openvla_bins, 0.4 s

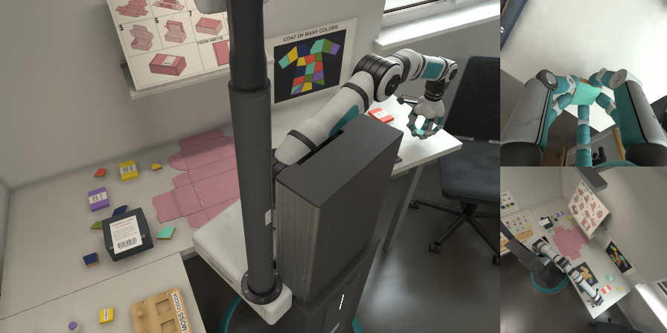R 634 -129 1317, 5 73 68, 97 -20 14, 33, tips 0 -23 147, 24 -8 147, 15 21 147, -15 20 147, -23 -8 146. Base. Camera 1688, -6 -73 -68

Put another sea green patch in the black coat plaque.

98 133 125 124 76 79 30 128 128 128 128 128 128 128 128 128 128 128 128 128 128 128 128 128 128
